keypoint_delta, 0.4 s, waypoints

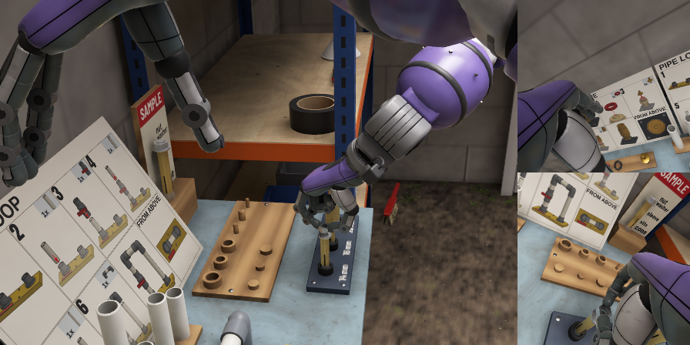R 70 514 789, -2 100 1, -85 -2 53, 5, tips 17 32 106, 18 60 108, 7 45 62, -10 43 56. L -102 148 345, 0 100 0, 100 0 8, 96, tips 15 12 123, 21 -106 124, 4 -106 125, -13 -107 122. Base. Camera 597, -3 45 89, 100 7 0

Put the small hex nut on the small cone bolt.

R500501499491500498512501505t500503498i501495498m500500500r500500500 L500500500 B500500500
